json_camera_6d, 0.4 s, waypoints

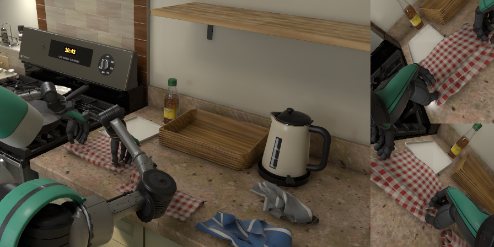R -227 131 1360, -14 94 32, 38 -25 89, 24, tips 15 27 124, 21 66 125, 4 66 125, -13 67 122, -28 69 109. L -402 66 1466, -10 95 29, -68 15 -72, 22, tips 15 -28 124, 21 -65 126, 4 -66 125, -12 -66 122, -28 -68 109. Base. Camera 1638, 4 -91 -42
{"right": {"position": [-0.227, 0.131, 1.360], "rotation": [-0.912, -0.250, 0.325, 0.384, -0.246, 0.890], "gripper": 0.024, "thumb": [0.015, 0.027, 0.124], "index": [0.021, 0.066, 0.125], "middle": [0.004, 0.066, 0.125], "ring": [-0.013, 0.067, 0.122], "little": [-0.028, 0.069, 0.109]}, "left": {"position": [-0.402, 0.066, 1.466], "rotation": [0.729, 0.270, -0.629, -0.678, 0.153, -0.719], "gripper": 0.022, "thumb": [0.015, -0.028, 0.124], "index": [0.021, -0.065, 0.126], "middle": [0.004, -0.066, 0.125], "ring": [-0.012, -0.066, 0.122], "little": [-0.028, -0.068, 0.109]}, "base": [0.000, 0.000, 0.000]}

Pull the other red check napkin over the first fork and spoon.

{"right": {"position": [-0.228, 0.129, 1.355], "rotation": [-0.914, -0.248, 0.322, 0.391, -0.327, 0.860], "gripper": 0.041, "thumb": [0.015, 0.017, 0.124], "index": [0.021, 0.077, 0.125], "middle": [0.004, 0.076, 0.125], "ring": [-0.013, 0.077, 0.122], "little": [-0.028, 0.079, 0.109]}, "left": {"position": [-0.403, 0.064, 1.461], "rotation": [0.725, 0.271, -0.633, -0.687, 0.230, -0.689], "gripper": 0.037, "thumb": [0.015, -0.019, 0.124], "index": [0.021, -0.075, 0.126], "middle": [0.004, -0.075, 0.125], "ring": [-0.012, -0.075, 0.122], "little": [-0.028, -0.077, 0.109]}, "base": [0.000, 0.000, 0.000]}
